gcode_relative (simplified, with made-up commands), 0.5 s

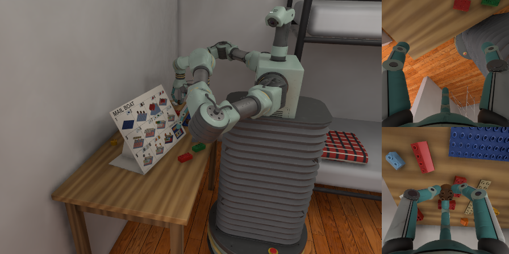R 551 -378 78, 1 -1 -100, 44 90 0, 25, tips 0 -18 146, 18 11 146, -19 11 147. L 300 286 257, 0 0 -100, 0 -100 0, 142, tips 0 82 147, 71 -41 147, -71 -41 147. Base. Camera 131 1223 714, 19 -88 -44, -98 -22 2

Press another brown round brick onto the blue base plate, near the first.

T1 G91 G1 X-63.9 Y66.9 Z-13.1 A0.1 B0.1 C-2.2 S10.2
T2 G91 G1 X0.1 Y0.3 Z-0.1
